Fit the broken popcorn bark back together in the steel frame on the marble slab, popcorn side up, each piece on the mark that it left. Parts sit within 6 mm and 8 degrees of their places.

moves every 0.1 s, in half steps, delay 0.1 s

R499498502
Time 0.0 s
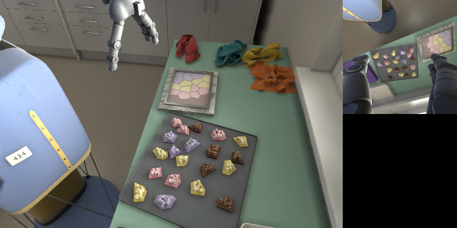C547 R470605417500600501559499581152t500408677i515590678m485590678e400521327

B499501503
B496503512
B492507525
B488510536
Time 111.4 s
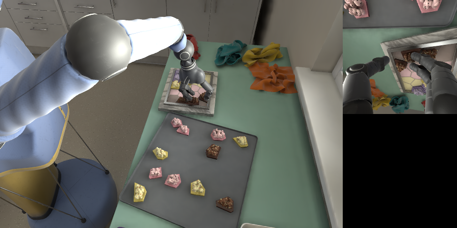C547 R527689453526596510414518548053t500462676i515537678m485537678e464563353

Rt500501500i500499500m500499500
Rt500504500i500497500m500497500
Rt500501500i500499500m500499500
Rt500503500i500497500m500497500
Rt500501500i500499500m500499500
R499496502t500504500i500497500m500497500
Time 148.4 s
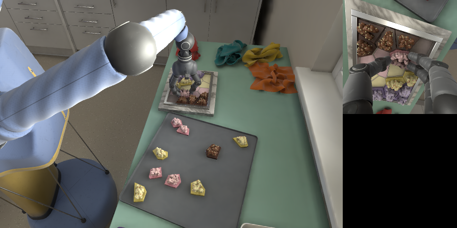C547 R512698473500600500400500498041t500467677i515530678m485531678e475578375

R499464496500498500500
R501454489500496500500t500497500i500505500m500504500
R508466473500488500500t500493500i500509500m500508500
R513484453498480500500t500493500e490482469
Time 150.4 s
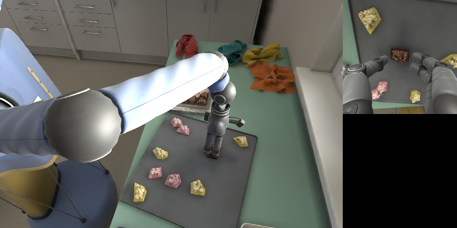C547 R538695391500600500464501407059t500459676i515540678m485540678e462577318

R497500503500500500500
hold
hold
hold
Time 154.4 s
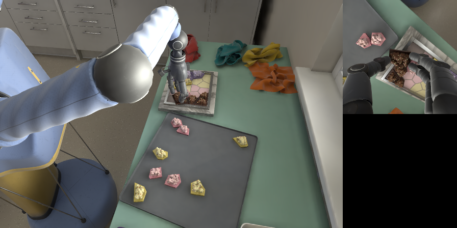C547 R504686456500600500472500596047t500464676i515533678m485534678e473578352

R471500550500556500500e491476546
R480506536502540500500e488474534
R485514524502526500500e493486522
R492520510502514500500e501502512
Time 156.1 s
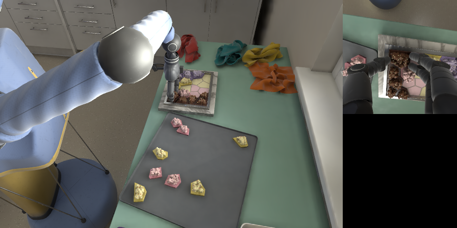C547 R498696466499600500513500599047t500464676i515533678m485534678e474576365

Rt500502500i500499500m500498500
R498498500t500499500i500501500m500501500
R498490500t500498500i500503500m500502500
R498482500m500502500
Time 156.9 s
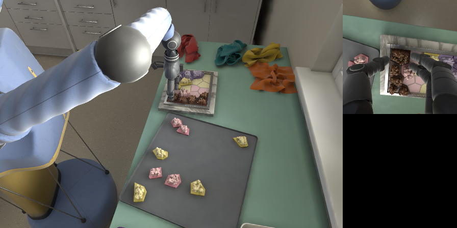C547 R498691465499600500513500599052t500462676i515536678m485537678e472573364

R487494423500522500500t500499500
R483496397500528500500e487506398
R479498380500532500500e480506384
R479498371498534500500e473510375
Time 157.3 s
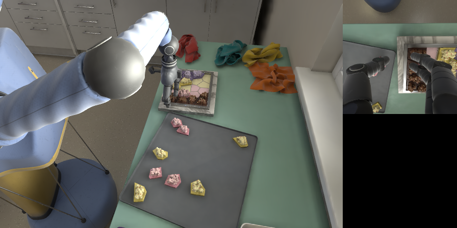C547 R495689448499600500529500596053t500461676i515537678m485537678e469573347

R478498368498536500500e466514372
R478496368498536500500e458516372
R477496366498536500500e450518374
R477498366498536500500e445522376
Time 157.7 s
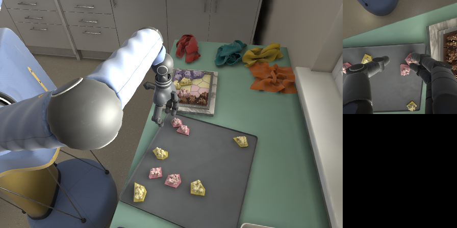C547 R490689419500600501553499585053t500461676i515537678m485537678e461575318

R478498368498534500500e438524381
R479496371498534500500e433528387
R480500375498534500500e433532395
R483502389498530500500e434528409
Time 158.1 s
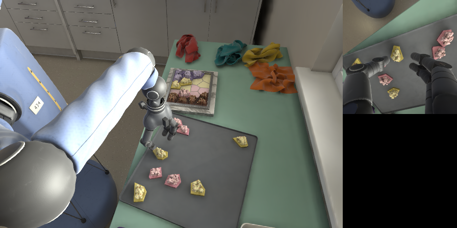C547 R485689389500600501574499567053t500461676i515537678m485537678e446580290

R485510415496522501500e446508441
R490518443496516501500e463500466
R494522468498510500500e481506480
R496522484
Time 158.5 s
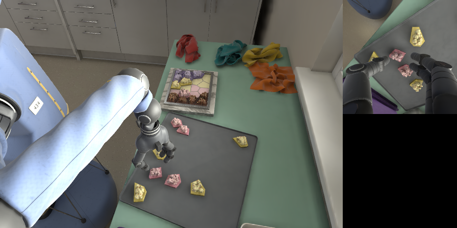C547 R481692370500600501585499552053t500461676i515537678m485537678e433583275

R499514494498502500500
R500506500
R499500502
hold
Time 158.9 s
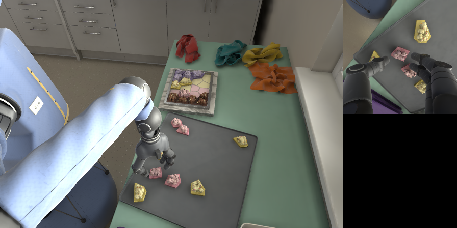C547 R481696367499600500587500550053t500461676i515537678m485537678e433585274

hold
hold
R497504503500498498500
R495510503
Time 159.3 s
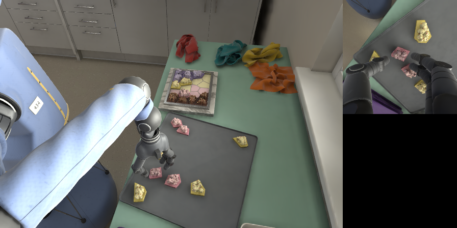C547 R481696367500600500586500550053t500461676i515537678m485537678e433585274

R496516501
R498518500
R499514502
R499508502t500504500i500496500m500495500
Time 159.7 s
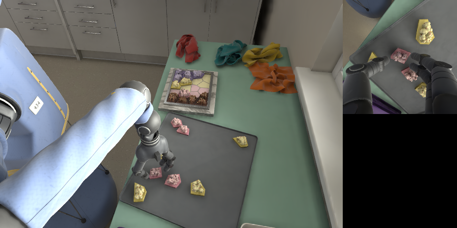C547 R481700367500600500586500551053t500461676i515537678m485537678e434587274

R498502500t500505500
Rt500505500i500495500m500495500
Rt500505500i500496500m500495500
R499498502t500505500i500496500m500495500
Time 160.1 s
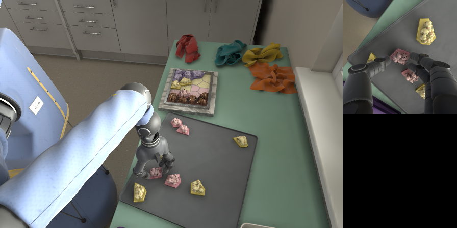C547 R481701367500600500586500551044t500466676i515533678m485532678e435588274

Rt500499500i500501500m500495500
Rt500499500i500501500m500495500
Rm500495500
Rm500495500
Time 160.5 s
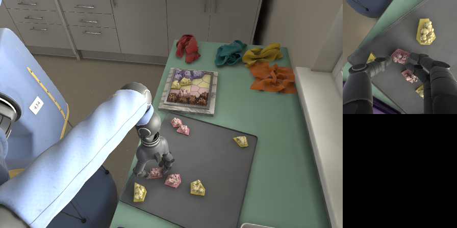C547 R481701367500600500586500551041t500466677i515533678m485526678e435588274

Rm500495500
Rm500495500
Rm500495500
Rt500503499i500498499m500499499
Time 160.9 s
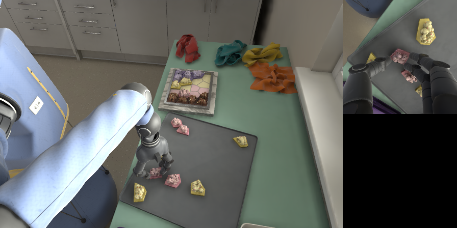C547 R481702367500600500586500551038t500466677i515533678m485521678e435588274

Rt500506499i500496500m500498499
Rt500505499i500497500
R496492501m500497499
R497482503t500504499i500497499m500496499
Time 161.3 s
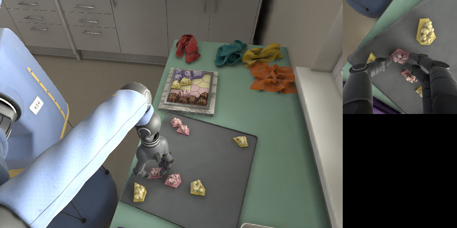C547 R481701367500600500586500551037t500468676i515532678m485521678e435588274

R499464506500498500500t500505499i500496499
R501446512500492500500t500506499m500495499e488476503
R503438528500480498500i500496499e491454521
R504442549500468500500e499430546
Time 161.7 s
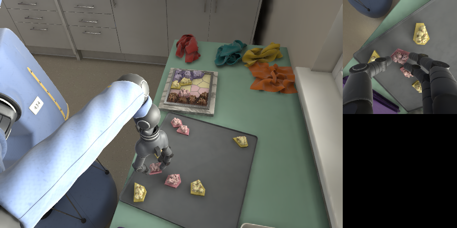C547 R481693369501600501584499555036t500468677i515532678m485521678e433584274

R508458576498448500500e521432569
R514478598498434500500t500506498i500495499m500495498e545454584
R516492607500424500500t500507498m500494498e553468590
R518496613500420500500t500508498i500494499e559484590
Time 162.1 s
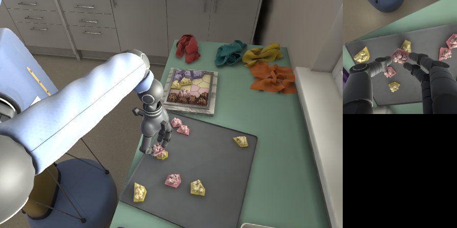C547 R484686387501600500553500585036t500468677i515531678m485520678e438570290

R515498620500416500500e562494594
R517498626500412500500m500494498e559488605
R517496628500410500500e549482614
R517498628500410500500e541482616
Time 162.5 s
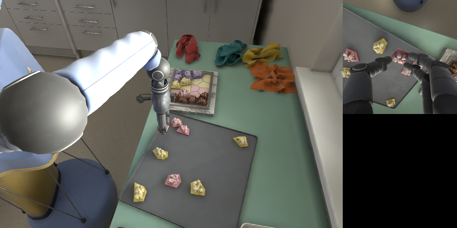C547 R489685413500600499489501599035t500468676i515531678m485520678e452565314

R517498628500410500500e534482619
R519498627500410500500e528484621
R519498627500410500500e520486623
R517498628500410500500e512488625
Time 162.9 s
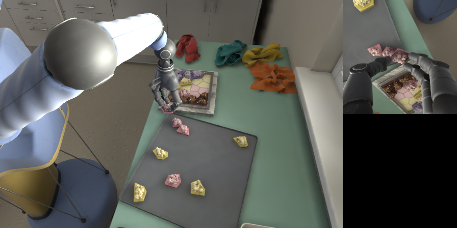C547 R494686441500600498428502569035t500468676i515531678m485520678e460560343

R517498628500410500500e506488626
R518498621500416500500e499490622
R516498605500426500500e493494607
R513500585500438500500e493498588
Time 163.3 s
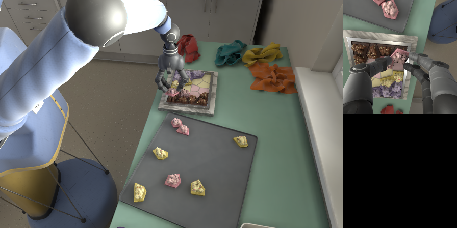C547 R498686469500600497400501510035t500468676i515531678m485520678e461556372

R509506562501456498500e496504561
R505514538501474498500e503510536
R502522516502486500500e509516518
R501522506t500505499i500496499m500496499
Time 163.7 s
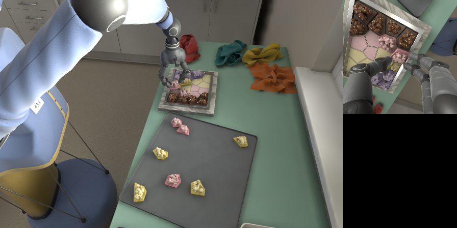C547 R500688480501600497402501480035t500468676i515531678m485520678e460557388

R499516502
R498508500
hold
hold
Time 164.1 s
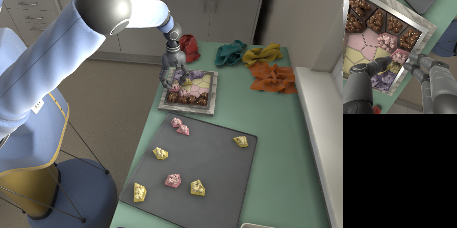C547 R500692481501600498402501479036t500468677i515531678m485520678e461559388

R499498502
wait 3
R497502503498500499500
R497510505496500499500
R499516504496500499500
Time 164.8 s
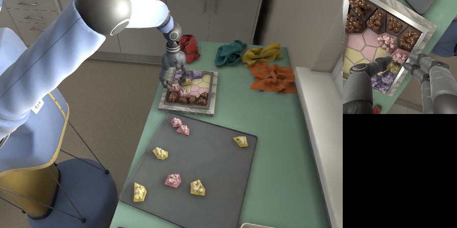C547 R500692481502600497402501479036t500468677i515531678m485520678e461559389

R499516502
R498512500
R498508500t500504499i500497499m500497499
Rt500501500i500499500m500499500
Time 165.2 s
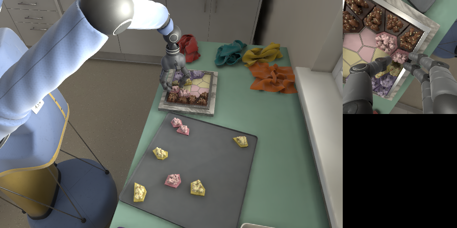C547 R501696481502600495402501479036t500468677i515531678m485520678e462561391

R498498500t500499500i500501500m500501500
R498492500t500498500i500502500m500502500
R498484500t500497500i500504500m500504500
R500472500500498500500t500496500m500505500
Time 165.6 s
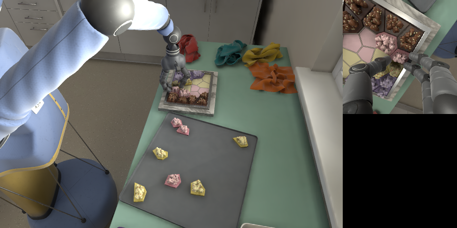C547 R501696481502600496402501479038t500466677i515532678m485521678e462561391

R503462495t500498500i500502500m500512500
R515468484500494500500i500499500m500511500
R526482471500488500500i500499500
R544494452500480502500e498492476
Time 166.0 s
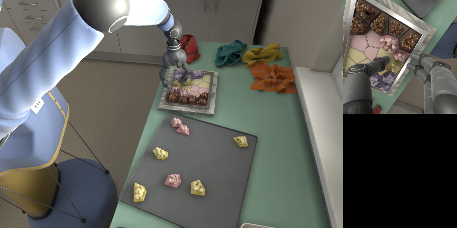C547 R502690479502600496403501477048t500463677i515535678m485532678e460557389

R560498434500472502500e500494467
R573496420500466502500
R581496412500464502500e519518442
R584496407500462500500e535540425
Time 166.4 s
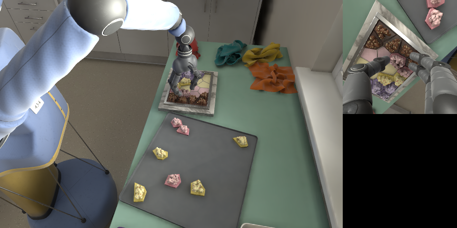C547 R515689465501600497410500457049t500463677i515534678m485535678e460556381

R584498407502462500500e539550423
R585498409500462500500e534550430
R585496409500462500500e530552439
R583496410500462500500e528552446
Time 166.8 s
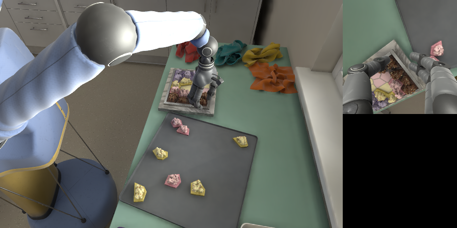C547 R534689443501600499426500433049t500463677i515534678m485535678e466564363

R584498407500462500500e521542460
R584498407500462498500e519538469
R583498412500462498500e518536479
R575500420500466500500e521540485
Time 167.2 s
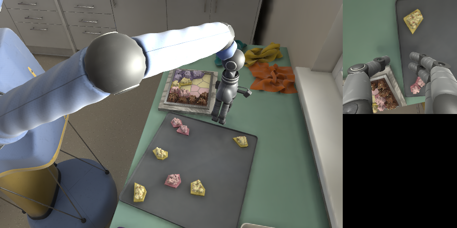C547 R553689422500600500449500414049t500463677i515534678m485535678e470573352

R563504431500472500500e518536491
R548512445500478498500
R533518465500484498500
R517520484500492498500
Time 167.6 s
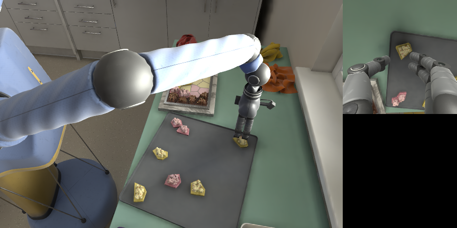C547 R568691405500600501469501405049t500463677i515534678m485535678e473579349

R507518494500496498500e514530497
R500512500e513530495
R498506500e512526497
Re508518500
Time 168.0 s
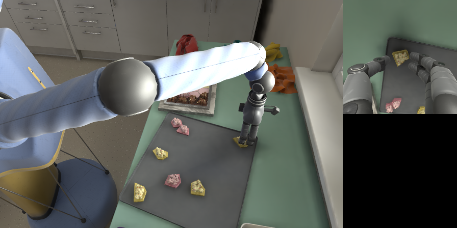C547 R570696403500600501474501404049t500463677i515534678m485535678e475584348

hold
hold
hold
R496504501498500499500
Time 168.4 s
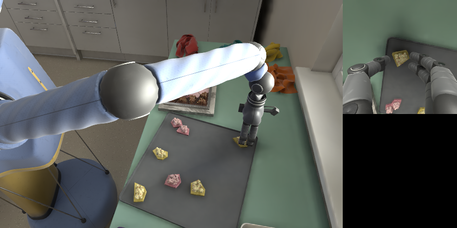C547 R570696403500600501474501404049t500463677i515534678m485535678e476585347

R496512501
R499520502498502500500
R499522502
R496518501
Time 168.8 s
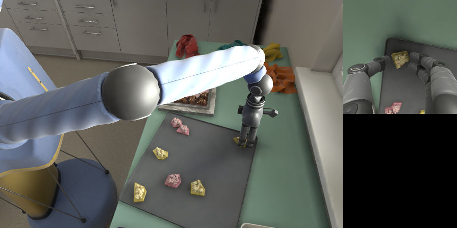C547 R570700403500600500473500404049t500463677i515534678m485535678e476586348

R496510501t500505500i500496500m500495500
Rt500513500i500488500m500487500
R499498502t500513500i500488500m500487500
Rt500512500i500488500m500488500
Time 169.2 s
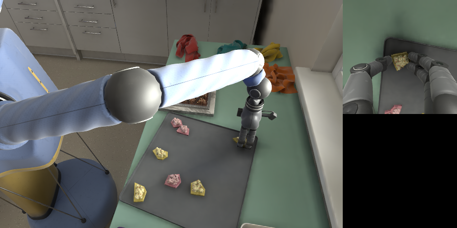C547 R570702403500600500473500404035t500471677i515528678m485528679e477588347

R498498500t500502499i500499499m500500499
Rt500505497i500497498m500498498
Rt500508496i500495497m500496497
R499492502t500507497
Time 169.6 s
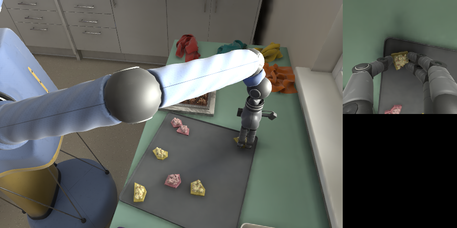C547 R570702403500600500473500404033t500472677i515528678m485527679e477588347

R499482502t500509497i500492498m500493498
R495464503
R492446508500504500500
R484434520500514502500
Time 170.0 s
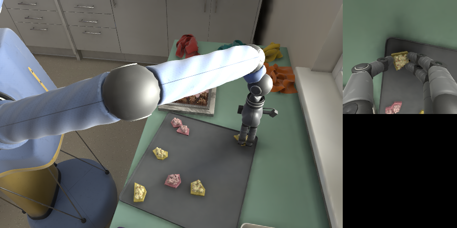C547 R570697403501600500472500404032t500472676i515528678m485526678e476586348

R474436535500524502500
R459452558501536504500
R446472575501548504500e501490529
R439488587499558506500e501490537
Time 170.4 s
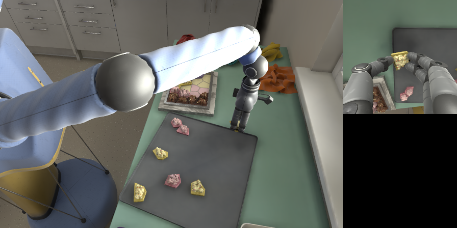C547 R563686413499600501451500413032t500472676i515528678m485526678e474581349

R435494594499562506500e509506535
R429498598500566508500e513520530
R426498601500568508500
R423498605498570509500
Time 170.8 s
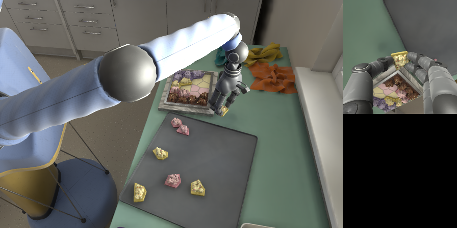C547 R549685434495600502416497446032t500472676i515528678m485526678e475580355

R423498607498572509500
R425498605498570509500
R429498598496566509500e512522550
R433498595496564509500e496490561
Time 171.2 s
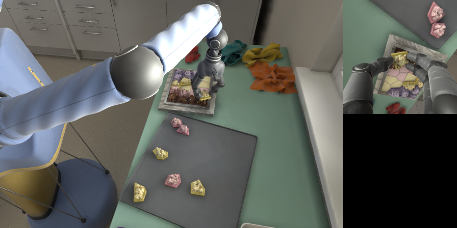C547 R533685457491600504400491496032t500472676i515528678m485526678e478586363

R431498597496562509500e482464568
R439498585496556509500e478460561
R449500568498548507500e487476548
R466508545499532504500e500504527
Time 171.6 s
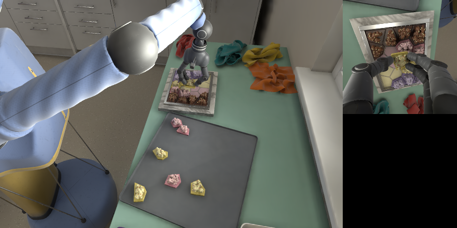C547 R519685477487599505410486541032t500472676i515528678m485526678e475579377

R479516530501520504500e510520514
R489522515500510502500
R496522507
R497516503
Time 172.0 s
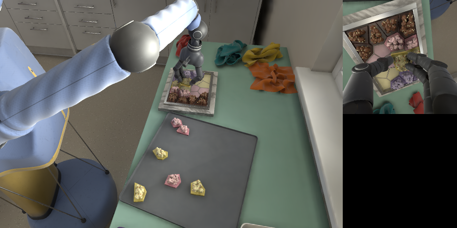C547 R516689482486599506416484553032t500472676i515528678m485526678e476581381

R496508501
R498502500
hold
hold
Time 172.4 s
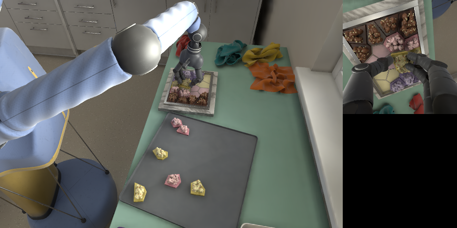C547 R516691482486599507416484552032t500472676i515528678m485526678e477582381

hold
R499498504500498500500
R501500506502496500500
R501504504
R498510500
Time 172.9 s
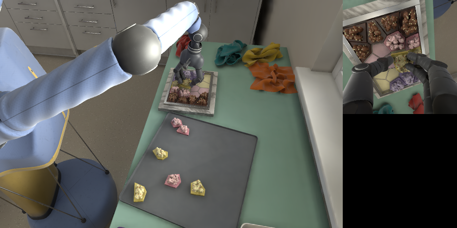C547 R516692483486599507415484551032t500472676i515528678m485526678e477583381

R496516501
R498520500
R499516502
R499510502t500506498i500493498m500495499
